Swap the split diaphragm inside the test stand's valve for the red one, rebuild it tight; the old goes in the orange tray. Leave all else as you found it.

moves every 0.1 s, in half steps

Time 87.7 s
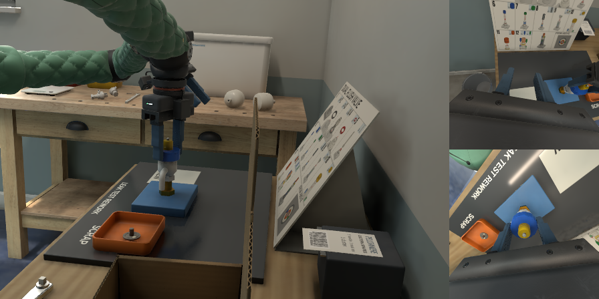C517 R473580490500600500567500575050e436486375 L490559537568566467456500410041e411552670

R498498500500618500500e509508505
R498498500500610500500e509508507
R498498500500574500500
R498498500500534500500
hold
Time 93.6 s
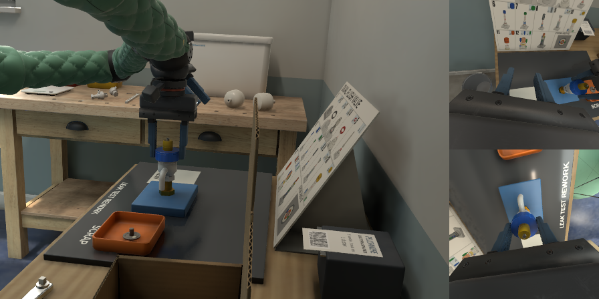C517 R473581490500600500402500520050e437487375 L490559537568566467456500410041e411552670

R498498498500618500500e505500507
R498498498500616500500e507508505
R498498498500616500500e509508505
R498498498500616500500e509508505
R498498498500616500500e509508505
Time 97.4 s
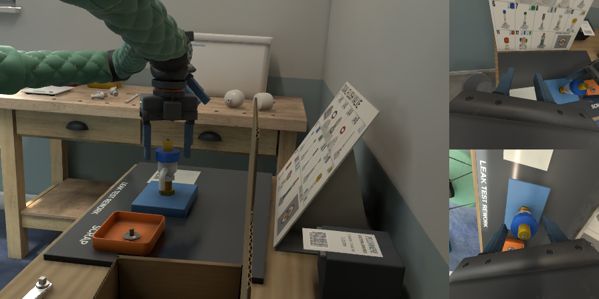C517 R473581490500600500596500529076e437487376 L490559537568566467456500410041e411552670

hold
R498492498
R498472498500504500500
R499448496
R499418496e483480494
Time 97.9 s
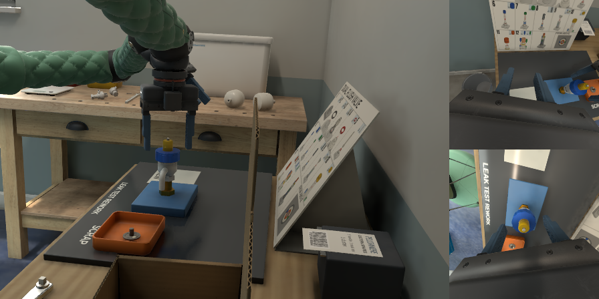C517 R473574490500600500596500527076e435484375 L490559537568566467456500410041e411552670

R505402489e478480489
R522404469e475486477
R540416448e476496469
R547432439e479504466
R543446442e486508474
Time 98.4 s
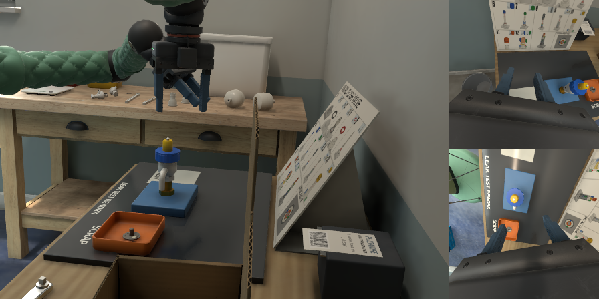C517 R481553480500600500596500527076e427480368 L490559537568566467456500410041e411552670

R534460455
R520472471
R508486487
hold
hold
hold
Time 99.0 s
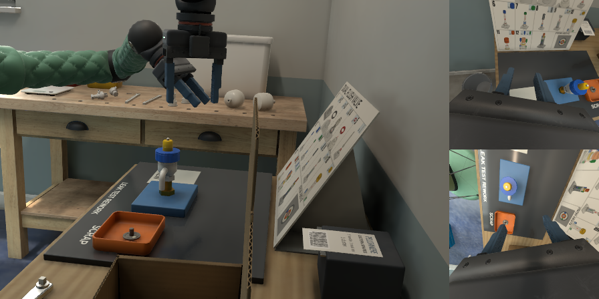C517 R485548475500600500596500527076e424480365 L490559537568566467456500410041e411552670

R498496498
hold
hold
hold
hold
hold
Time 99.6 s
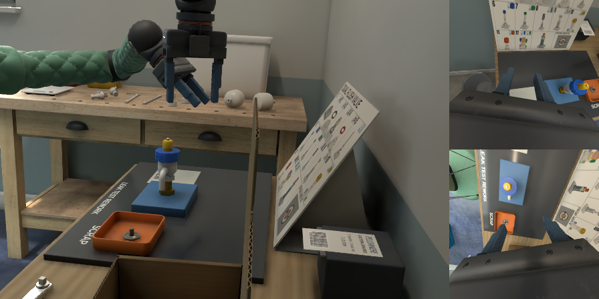C517 R485548475500600500596500527076e424480365 L490559537568566467456500410041e411552670

hold
hold
hold
hold
hold
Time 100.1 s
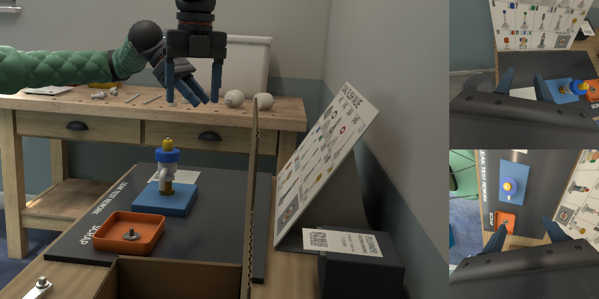C517 R485548475500600500596500527076e424480365 L490559537568566467456500410041e411552670

done
